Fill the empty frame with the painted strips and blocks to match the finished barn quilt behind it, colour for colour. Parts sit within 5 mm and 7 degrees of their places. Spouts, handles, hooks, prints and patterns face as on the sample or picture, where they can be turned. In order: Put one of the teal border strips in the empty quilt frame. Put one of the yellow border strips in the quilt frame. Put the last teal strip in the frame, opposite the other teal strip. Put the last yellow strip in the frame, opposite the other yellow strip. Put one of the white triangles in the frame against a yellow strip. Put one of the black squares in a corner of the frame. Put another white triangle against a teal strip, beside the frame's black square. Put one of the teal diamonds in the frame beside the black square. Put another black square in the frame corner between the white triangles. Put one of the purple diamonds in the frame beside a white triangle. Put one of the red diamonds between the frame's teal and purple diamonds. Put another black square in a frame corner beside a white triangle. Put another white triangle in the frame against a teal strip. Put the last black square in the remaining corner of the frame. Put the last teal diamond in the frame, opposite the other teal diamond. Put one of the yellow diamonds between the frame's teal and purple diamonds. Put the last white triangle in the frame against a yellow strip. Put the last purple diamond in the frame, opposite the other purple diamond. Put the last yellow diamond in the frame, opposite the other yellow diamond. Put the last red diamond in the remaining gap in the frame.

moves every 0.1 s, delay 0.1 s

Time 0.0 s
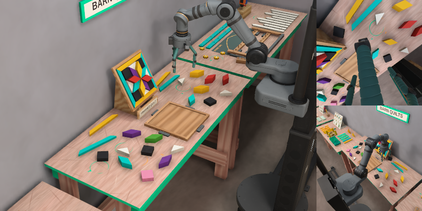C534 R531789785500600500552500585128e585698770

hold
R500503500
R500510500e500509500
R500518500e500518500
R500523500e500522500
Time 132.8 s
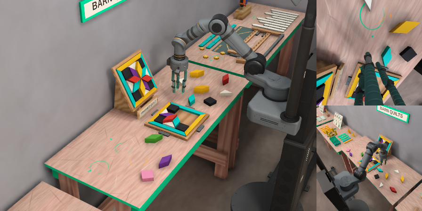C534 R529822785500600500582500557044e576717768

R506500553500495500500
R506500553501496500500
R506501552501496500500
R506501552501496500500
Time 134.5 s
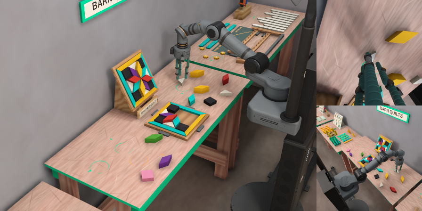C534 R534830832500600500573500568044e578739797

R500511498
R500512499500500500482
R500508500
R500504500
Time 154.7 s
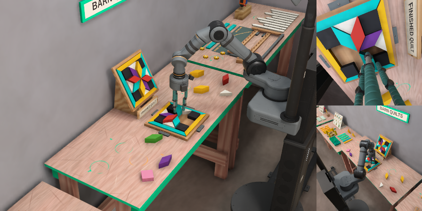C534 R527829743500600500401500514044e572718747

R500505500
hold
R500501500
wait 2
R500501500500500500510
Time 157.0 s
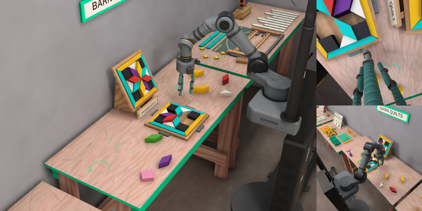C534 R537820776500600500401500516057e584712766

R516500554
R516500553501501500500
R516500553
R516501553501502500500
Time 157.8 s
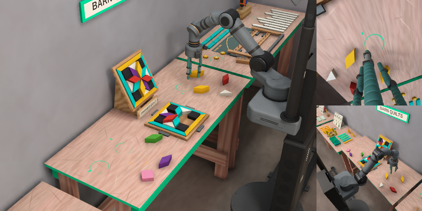C534 R551820822500600499402500520057e593719791

R515502551
R514503548501501500500
R512507540
R509510530
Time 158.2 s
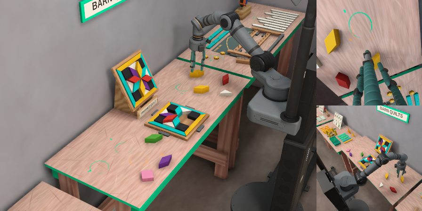C534 R558821844500600499402500522057e596728804

R505510518501501500500
R502508508
R500505503
hold
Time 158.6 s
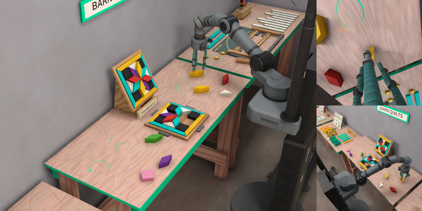C534 R561825853500600499403500523057e597735809

R499500500
hold
hold
hold
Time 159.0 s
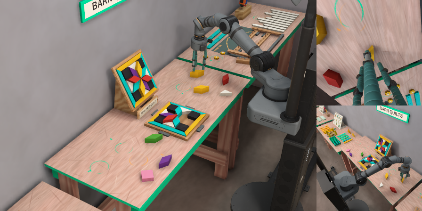C534 R561826853500600500403500523057e597735809

R499504498
R499508497
R499510498
R500511499500500500483
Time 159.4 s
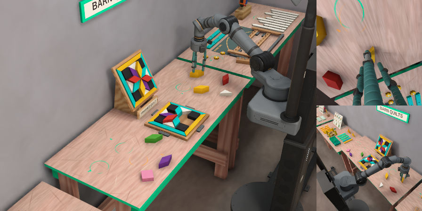C534 R560828852500600500403500523057e596735809

R500508500
R500504500
hold
R500501500
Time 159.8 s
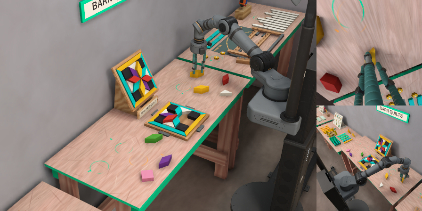C534 R560830852500600500403500523045e596737809

hold
R500501500500500500494
hold
hold
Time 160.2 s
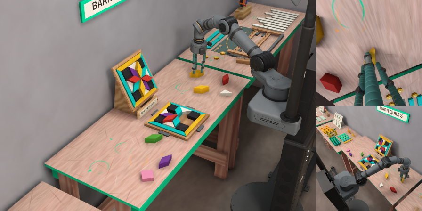C534 R560830852500600500403500523044e596737809

R500495500
R500488500
R500477500
R500469500
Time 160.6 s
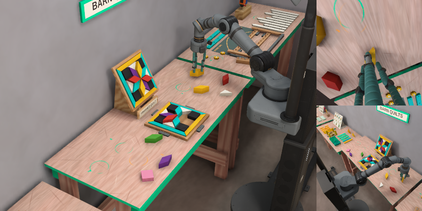C534 R560827852500600500403500523044e596736809

R499469497
R497474492500502500500
R493482480500506500500
R488488468499510500500
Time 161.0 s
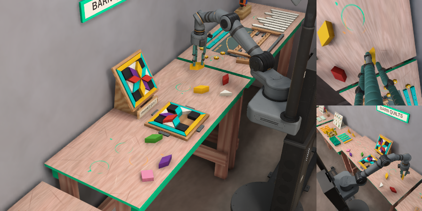C534 R559815850500600500403499526044e597730806

R484493458499513499500e496482476
R482496452500515499500
R481499450500516500500
R481499449499516500500
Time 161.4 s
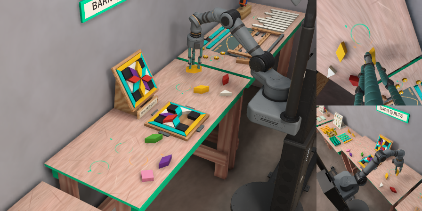C534 R552812831500600501410500544044e595721796

R481500449499516500500
R481500449499516500500
R481500450499516500500
R481500450499516500500
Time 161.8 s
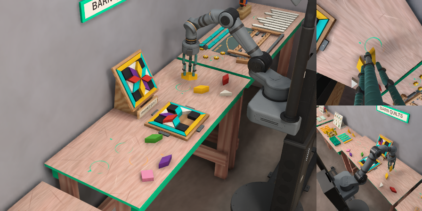C534 R544812809500600500424500564044e591715783

R481500449499516500500
R481500449499516500500
R481499450499516500500
R481500450500516500500
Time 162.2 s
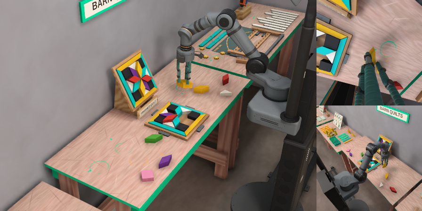C534 R536812787500600500441500581044e586712772

R481500450500516500500
R481500450499516500500
R482500450499516500500
R482500450500516500500
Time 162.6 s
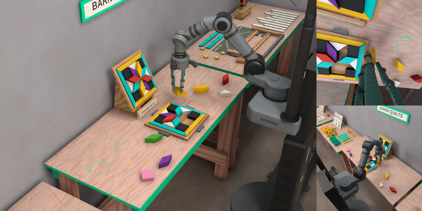C534 R528812766500600500462500593044e580711759

R482501452500515500500
R483503456499514500500
R486507464499511500500
R490509473499508501500
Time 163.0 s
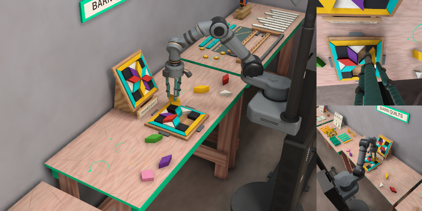C534 R520813746500600500483500599044e573713747

R494510484500505501500
R497508493
R499505498500501500500
hold
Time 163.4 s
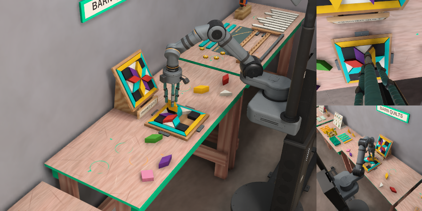C534 R518817740500600500489500599044e570715742

hold
hold
R500501500
R500503500
R500504500
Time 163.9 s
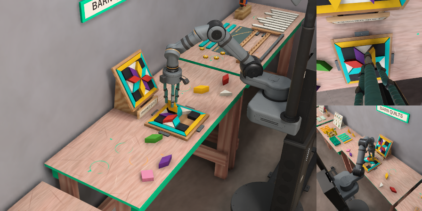C534 R518818740500600500490500599044e569715742

R500505500
R500505500e500504503
R500505500
R500505500
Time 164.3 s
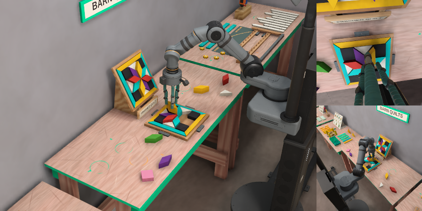C534 R518820740500600500490500599044e569716743

R500505500
R500505500
R500505500
R500505500
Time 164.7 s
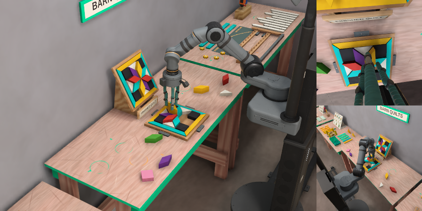C534 R518822740500600500490500599044e568718743

R500505500
R500505500
R500505500
R500505500
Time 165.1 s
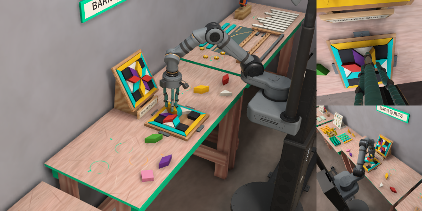C534 R518824740500600500490500599044e567719743

R500505500
R500505500
R501505500
R501505500
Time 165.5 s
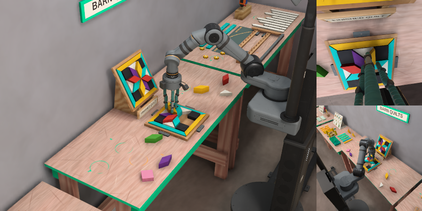C534 R518826740500600500490500599044e566720743

R500505500
R499504500
hold
R500500500
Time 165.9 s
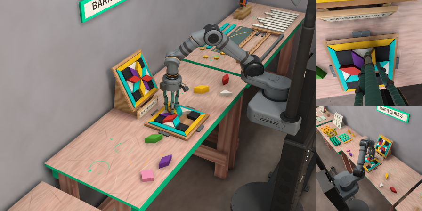C534 R518828740500600500490500599044e566720743

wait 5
R500500500500500500510
R500500500500500500509
hold
hold
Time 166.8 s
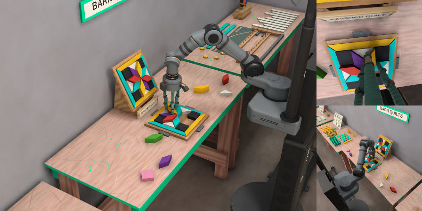C534 R518828740500600500490500599050e566720743

hold
hold
R500494500
R501488501
R508484506
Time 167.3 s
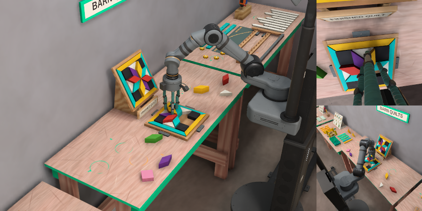C534 R518827740500600500490500599053e566720743

R518484513
R530488522
R539493529500501500491
R544496532
